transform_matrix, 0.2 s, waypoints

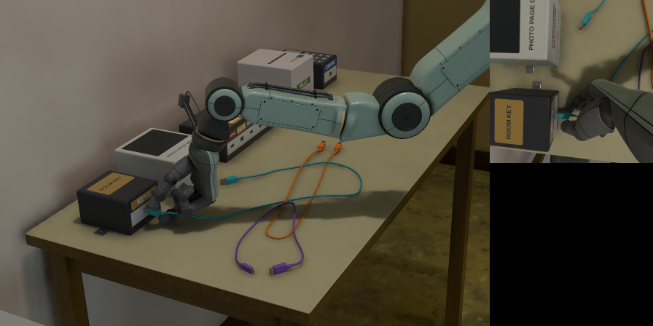R 869 14 51, 82 25 -51, -43 -30 -85, 3, tips 26 48 149, 28 91 151, 7 49 77, -13 45 71. Base. Camera 746 1461 805, -3 -91 -42, -100 6 -5
matrix: 0.371 -0.433 0.822 0.869 -0.918 -0.305 0.254 0.014 0.140 -0.848 -0.510 0.051; gripper: 0.003; thumb: 0.026 0.048 0.149; index: 0.028 0.091 0.151; middle: 0.007 0.049 0.077; ring: -0.013 0.045 0.071
base: 0.000 0.000 0.000

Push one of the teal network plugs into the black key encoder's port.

matrix: 0.384 -0.490 0.783 0.865 -0.895 -0.405 0.185 0.018 0.226 -0.772 -0.594 0.048; gripper: 0.002; ring: -0.013 0.045 0.070
base: 0.000 0.000 -0.001
